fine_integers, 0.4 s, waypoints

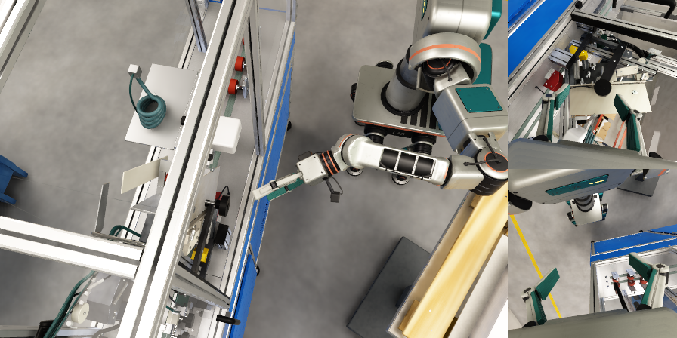R 343 7 1403, 0 0 -100, 0 100 0, 144. L 494 783 1203, 78 50 -36, 23 31 92, 99. Camera 400 1112 2294, 12 -34 -93, -97 -22 -5
34283,697,140341,-37,-31411,-55,14390,49400,78306,120298,9216,19852,12618,9911

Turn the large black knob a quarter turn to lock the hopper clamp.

34289,709,140344,-41,-31417,-42,14400,50916,83517,118930,11333,14420,12483,9509
